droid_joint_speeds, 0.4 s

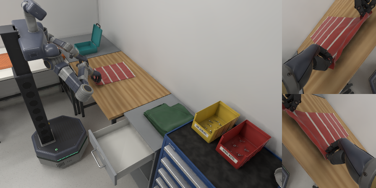R joints 64 63 -111 127 27 -64 52, 387 -121 855, 2 1 -100, 93 38 3, 0, tips 16 47 121, 24 59 126, 4 56 125, -12 51 122, -28 53 109. L joints 67 64 -113 128 26 -64 52, 382 130 854, 3 0 -100, -93 37 -3, 0, tips 17 -47 122, 23 -59 127, 4 -54 125, -12 -49 122, -28 -51 109. Torso joints 554. Base. Camera -90 -1440 1857, 46 62 -63, 83 -55 8

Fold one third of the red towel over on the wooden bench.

[0.07, -0.06, -0.19, 0.06, -0.16, -0.02, 0.05, 1.00, 0.000, 0.000, 0.000, 0.000, 0.000, 0.000, 0.000, 0.000, 0.000, 0.000, 0.000, 0.000, 0.000, 0.000, 0.000, 0.07, -0.04, -0.19, 0.05, -0.12, 0.00, 0.06, 1.00, 0.000, 0.000, 0.000, 0.000, 0.000, 0.000, 0.000, 0.000, 0.000, 0.000, 0.000, 0.000, 0.000, 0.000, 0.000, 0.001, 0.000, 0.000, 0.000]
